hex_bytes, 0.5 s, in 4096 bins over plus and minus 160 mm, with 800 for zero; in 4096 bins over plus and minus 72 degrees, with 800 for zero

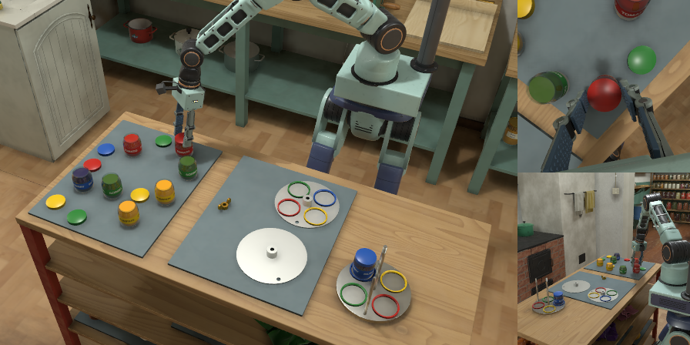R -205 1115 1368, -15 98 -9, -51 0 86, 53. Base. Camera 1999, 2 68 73, 100 -3 0

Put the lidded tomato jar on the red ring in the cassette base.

84C7FE6478058017E8B69800800800
